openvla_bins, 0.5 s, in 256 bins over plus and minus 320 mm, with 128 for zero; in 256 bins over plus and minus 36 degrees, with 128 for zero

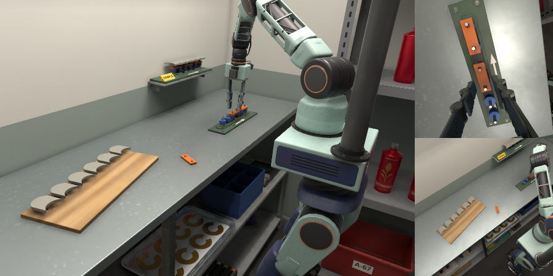R 122 -149 1553, -6 92 38, 86 24 -45, 36. Base. Camera 531, 6 -92 -38

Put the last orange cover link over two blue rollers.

109 140 86 132 79 108 67 128 128 128
